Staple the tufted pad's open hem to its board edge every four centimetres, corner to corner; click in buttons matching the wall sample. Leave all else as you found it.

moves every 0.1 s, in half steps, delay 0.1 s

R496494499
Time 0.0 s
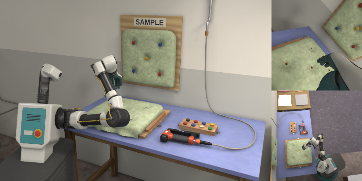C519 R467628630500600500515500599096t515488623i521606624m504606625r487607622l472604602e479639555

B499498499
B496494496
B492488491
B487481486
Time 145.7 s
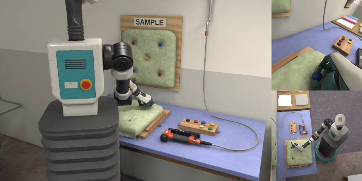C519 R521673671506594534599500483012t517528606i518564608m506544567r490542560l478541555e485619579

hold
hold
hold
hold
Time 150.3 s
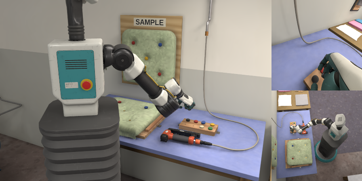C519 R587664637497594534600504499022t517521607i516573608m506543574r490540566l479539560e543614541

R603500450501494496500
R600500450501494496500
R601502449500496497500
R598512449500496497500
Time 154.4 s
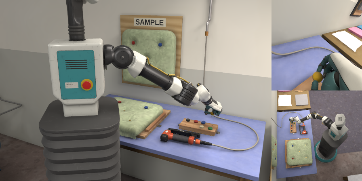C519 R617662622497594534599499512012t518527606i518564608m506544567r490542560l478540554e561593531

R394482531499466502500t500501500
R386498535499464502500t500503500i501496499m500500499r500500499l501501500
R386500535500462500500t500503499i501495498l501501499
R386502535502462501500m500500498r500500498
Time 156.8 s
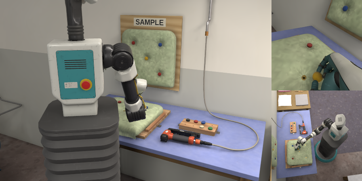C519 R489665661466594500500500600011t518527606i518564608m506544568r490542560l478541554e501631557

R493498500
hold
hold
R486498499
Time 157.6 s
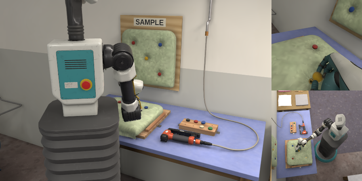C519 R483668661465594500500500600011t518527606i518564608m506544568r490542560l478541554e495632557

R492530497
R500528497
R500524497
R498512499
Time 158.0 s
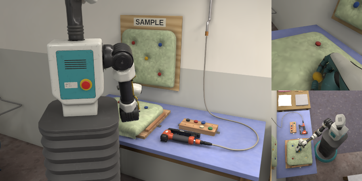C519 R483674661465594500500500600011t518527606i518564608m506544568r490542560l478541554e494632557

hold
hold
hold
Rt500501500i500498499
Rt500500501i500499500
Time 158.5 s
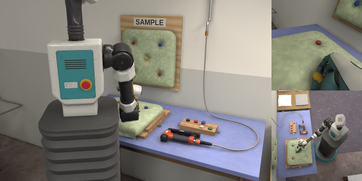C519 R482675661466594500500500600012t518527606i518564608m506544568r490542560l478541554e494632557

Rt500498500i500502500
Rt499495500i499504500
Rt499491500i499510499m500500502r500499502l500499501
Rm500499504r500498503l500500502
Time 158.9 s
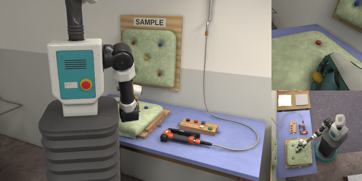C519 R482675661466594500500500600019t517523607i517568608m506544568r490542560l478541554e494632557

Ri499505499m500499505r500498503l500500503
Rt499498499m500500504r500499503
R498492499i500499500m500500503
R498484499r500500502l500500501
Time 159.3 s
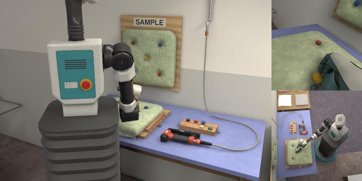C519 R482675661466594500500500600025t516518606i516574608m506543573r490540564l478541557e494632557

R498474489496498499500t500501500r500500502
R498472473488496499500t500502500
R499480464486496499500t500503500l500499501
R498496469487496500500t500502500l501499502
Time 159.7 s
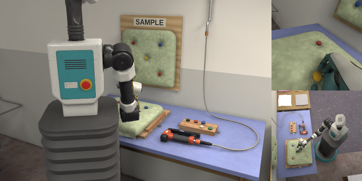C519 R482670657466594494498506600023t516520606i516573608m506543574r490540566l478540558e494632556

R498512479492496501500
R498520489
R498520496
R498524496
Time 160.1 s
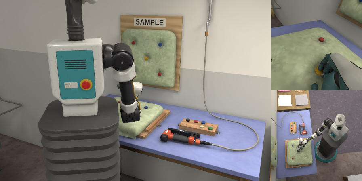C519 R483672654466593491496508600022t516521606i517572606m506543574r490540566l479540560e495632555

R498524496
Ri499503503
Ri499504504
R499520492i498505505
Ri498506506
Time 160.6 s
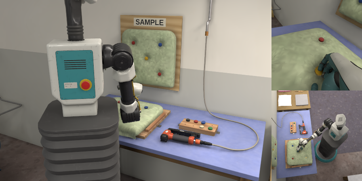C519 R482673655466594492496507600021t516521606i518570604m506543574r490540566l479540560e495632555

R499518492i498507506
R498508493i498507506
R500494493i498508506
R506464495493504500500i498507505
R519436494496508499500
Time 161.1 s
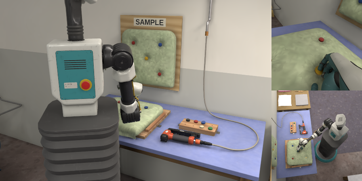C519 R483671653466593491496509600023t516521606i516574609m506543574r490540566l479540560e496633555

R549434492500520500500i500499499
R579456482501530498500i501496497
R596480475501538498500i501495496
R599494475501538498500
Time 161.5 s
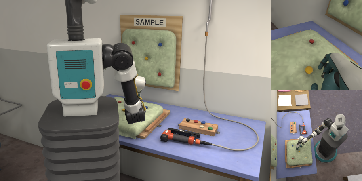C519 R495661652465594496512509599023t516521606i516575609m506543574r490540566l479540560e507632550

R600502477501538498500
R598502479502538497500
R598500479502540497500
R598500479502540497500
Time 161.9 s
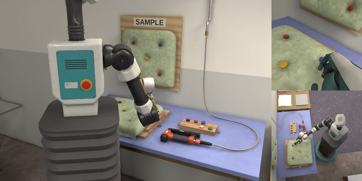C519 R516662647467594506539507592022t516521606i517573607m506543574r490540566l479540560e523629541

R598502479501540498500
R598502479501538498500
R596502479502538497500
R598502479502540497500
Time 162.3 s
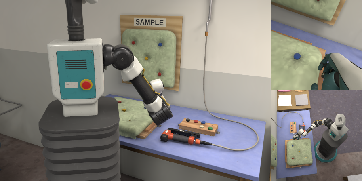C519 R536662644471594516562506578022t516521606i517573607m506543574r490540566l479540560e536622535

R598502479502540497500
R597500481502540497500
R596502479502540497500
R598502479501540498500
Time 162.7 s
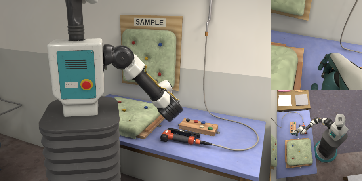C519 R557663640478594525582503557022t516521606i517573607m506543574r490540566l479540560e544615531

R598502479501538498500
R598502479501538498500
R596502479502540497500
R594502481501540496500
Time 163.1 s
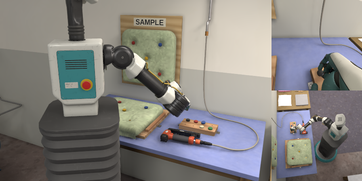C519 R578664636487594531594502533022t516521606i517573607m506543574r490540566l479540560e549609532

R593512483501538496500
R588528483502534497500
R557556488501524498500
R525576494500512500500
